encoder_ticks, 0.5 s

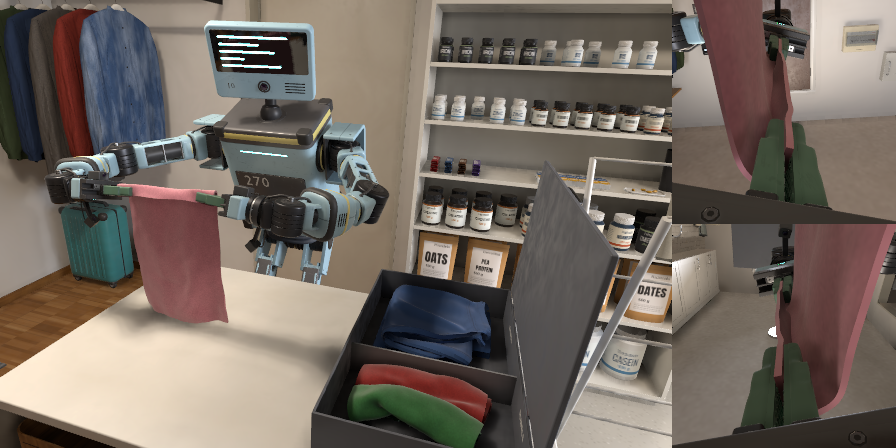R joints 107 34 -84 58 -1 67 71, 638 -111 1156, 0 100 7, -96 2 -29, 3. L joints 100 32 -67 61 -16 63 80, 640 97 1168, 3 -100 9, 96 5 28, 3. Torso joints 437. Base. Camera 1450 672 1467, -89 -28 -35, -32 95 4
3270,2436,1091,2706,2038,2808,2856,3,3184,2415,1286,2738,1871,2768,2955,3,437,0,0,2048

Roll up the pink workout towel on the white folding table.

3276,2416,1054,2665,2076,2830,3049,0,3197,2404,1244,2702,1913,2781,3143,1,437,0,0,2048
